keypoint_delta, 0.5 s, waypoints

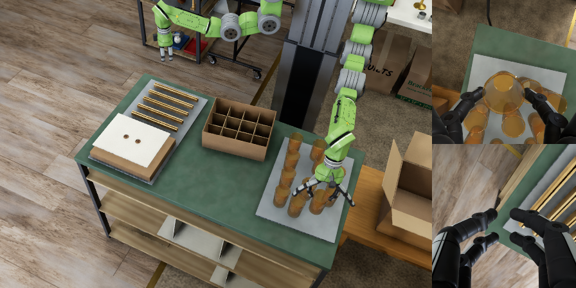R -194 1335 1544, 0 100 0, 20 0 -98, 15, tips 19 -15 146, 18 15 147, -18 15 146, -18 -15 147. L 419 1275 740, -7 94 -35, -98 0 19, 126, tips 18 98 131, 18 -104 128, -18 -34 149, -18 34 149. Base. Camera 1482, 3 79 61, 100 -3 0

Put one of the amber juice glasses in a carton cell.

R499500500502500496500500505t500500500i500500500m500501500r500500500 L440473587493500538475500478t500500500i500500500m500515498r500485498 B500500500
